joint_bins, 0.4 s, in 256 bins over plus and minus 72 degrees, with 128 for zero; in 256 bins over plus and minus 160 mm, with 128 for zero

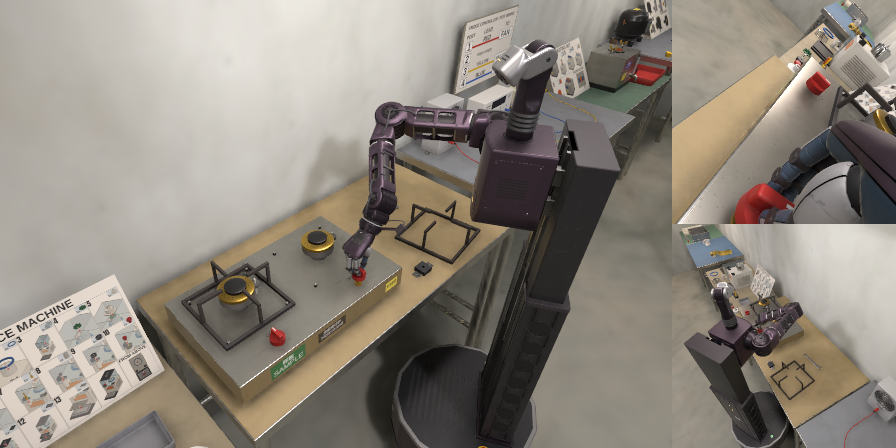R joints 91 6 -119 108 42 -41 69, 389 149 140, 0 0 -100, 50 87 0, 7, tips 13 28 104, 19 47 106, 6 49 105, -9 36 47, -18 36 43. Torso joints 741. Base. Camera 188 1077 1030, 22 -76 -61, -96 -28 0

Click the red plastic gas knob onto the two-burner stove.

123 130 130 127 123 126 133 0 128 128 128 128 128 128 128 128 128 128 128 128 128 128 128 128 128 128 128
